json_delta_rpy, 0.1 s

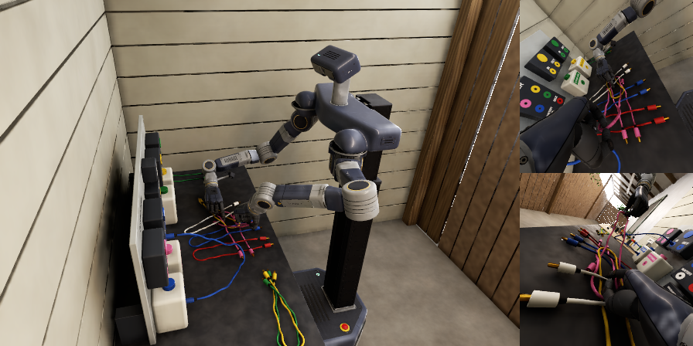R 495 -119 -9, 0 31 -95, -1 95 31, 0, tips 33 78 94, 29 111 121, 6 40 64, -10 38 59, -22 37 54. L 418 185 158, 0 0 -100, -38 92 0, 0, tips 18 -40 106, 19 -56 108, 6 -45 63, -10 -43 56, -22 -41 51. Base. Camera 652 1220 1014, -22 -83 -51, -97 24 2

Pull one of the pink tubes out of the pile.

{"left": {"position": {"x": -1.9, "y": 1.3, "z": 5.2}, "rotation": {"roll": 0.1, "pitch": 0.0, "yaw": 0.8}}}
